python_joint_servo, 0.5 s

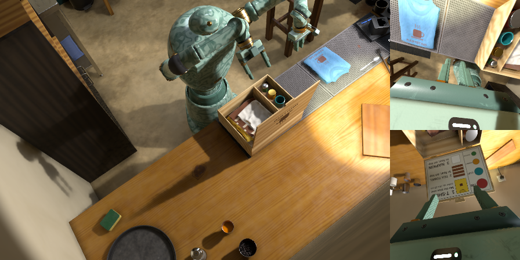R joints 157 11 -94 84 -115 109 -141, 516 -7 457, 68 -1 -74, 3 100 0, 85. L joints 152 63 -110 111 -111 124 3, 454 323 279, 13 0 -99, 0 -100 0, 22. Torso joints 218. Base. Camera 1125 -614 1650, -43 16 -89, 61 78 -15
right.servo_j([2.738, 0.186, -1.638, 1.465, -2.007, 1.910, -2.462])
right.gripper.move(0.085)
left.servo_j([2.646, 1.108, -1.916, 1.939, -1.934, 2.162, 0.054])
left.gripper.move(0.022)
torso.move(0.218)
base.move(0.000, 0.000, 0.000)

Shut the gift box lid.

right.servo_j([2.733, 0.155, -1.666, 1.351, -2.045, 1.852, -2.516])
left.servo_j([2.679, 1.156, -1.941, 1.944, -1.966, 2.200, -0.009])
